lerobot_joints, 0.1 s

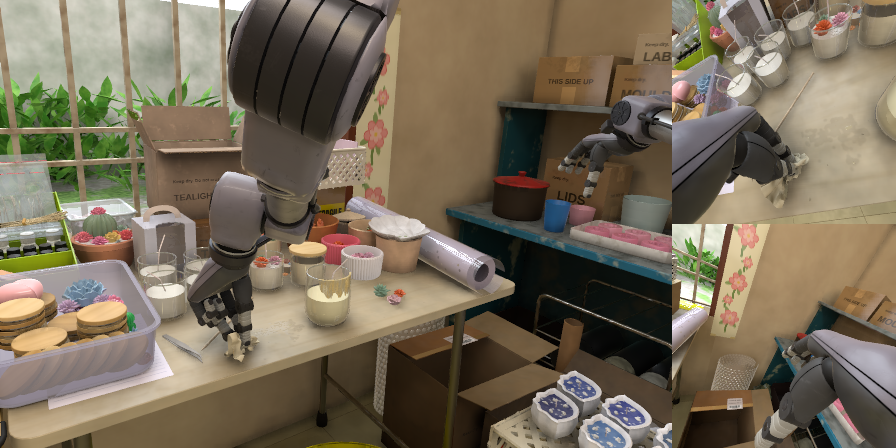R joints -10 6 112 9 -46 13, 485 -277 214, 32 19 -93, 94 -14 30, 96, tips 15 -12 123, 26 105 124, 5 106 125, -16 106 122, -40 102 103. L joints -36 26 96 9 -44 56, 195 440 20, -19 -25 -95, -72 -63 31, 0, tips 14 -39 125, 21 -50 126, 5 -49 125, -12 -43 56, -28 -40 51. Torso joints 588. Base. Camera -472 408 388, 95 -15 -27, -15 -99 4
{"right_j1.pos": -9.9, "right_j2.pos": 6.2, "right_j3.pos": 112.0, "right_j4.pos": 8.6, "right_j5.pos": -46.1, "right_j6.pos": 12.8, "right_grip.pos": 100, "right_thumb_x.pos": 15.0, "right_thumb_y.pos": -12.1, "right_thumb_z.pos": 123.1, "right_index_x.pos": 25.9, "right_index_y.pos": 105.4, "right_index_z.pos": 124.4, "right_middle_x.pos": 5.0, "right_middle_y.pos": 106.3, "right_middle_z.pos": 125.3, "right_ring_x.pos": -16.1, "right_ring_y.pos": 106.2, "right_ring_z.pos": 121.7, "right_little_x.pos": -39.7, "right_little_y.pos": 102.0, "right_little_z.pos": 103.2, "left_j1.pos": -36.0, "left_j2.pos": 26.4, "left_j3.pos": 95.8, "left_j4.pos": 9.0, "left_j5.pos": -44.2, "left_j6.pos": 55.9, "left_grip.pos": 0, "left_thumb_x.pos": 14.2, "left_thumb_y.pos": -38.6, "left_thumb_z.pos": 125.5, "left_index_x.pos": 20.6, "left_index_y.pos": -50.0, "left_index_z.pos": 125.5, "left_middle_x.pos": 5.0, "left_middle_y.pos": -49.0, "left_middle_z.pos": 125.0, "left_ring_x.pos": -11.8, "left_ring_y.pos": -42.9, "left_ring_z.pos": 55.9, "left_little_x.pos": -27.7, "left_little_y.pos": -39.9, "left_little_z.pos": 50.7, "t1.pos": 588.3, "forward.pos": 0.0, "left.pos": 0.0, "turn_left.pos": 0.0}

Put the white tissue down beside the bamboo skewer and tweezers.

{"right_j1.pos": -10.0, "right_j2.pos": 6.2, "right_j3.pos": 112.0, "right_j4.pos": 8.5, "right_j5.pos": -46.1, "right_j6.pos": 12.7, "right_grip.pos": 100, "right_thumb_x.pos": 15.0, "right_thumb_y.pos": -12.0, "right_thumb_z.pos": 123.1, "right_index_x.pos": 25.9, "right_index_y.pos": 105.4, "right_index_z.pos": 124.4, "right_middle_x.pos": 5.0, "right_middle_y.pos": 106.3, "right_middle_z.pos": 125.3, "right_ring_x.pos": -16.1, "right_ring_y.pos": 106.2, "right_ring_z.pos": 121.8, "right_little_x.pos": -39.7, "right_little_y.pos": 102.0, "right_little_z.pos": 103.2, "left_j1.pos": -36.1, "left_j2.pos": 26.5, "left_j3.pos": 95.9, "left_j4.pos": 9.0, "left_j5.pos": -44.2, "left_j6.pos": 56.0, "left_grip.pos": 0, "left_thumb_x.pos": 17.2, "left_thumb_y.pos": -59.6, "left_thumb_z.pos": 117.4, "left_index_x.pos": 19.6, "left_index_y.pos": -41.0, "left_index_z.pos": 121.5, "left_middle_x.pos": 5.0, "left_middle_y.pos": -41.7, "left_middle_z.pos": 121.0, "left_ring_x.pos": -11.6, "left_ring_y.pos": -42.4, "left_ring_z.pos": 55.7, "left_little_x.pos": -27.4, "left_little_y.pos": -39.6, "left_little_z.pos": 51.3, "t1.pos": 588.3, "forward.pos": -0.1, "left.pos": 0.2, "turn_left.pos": 0.0}
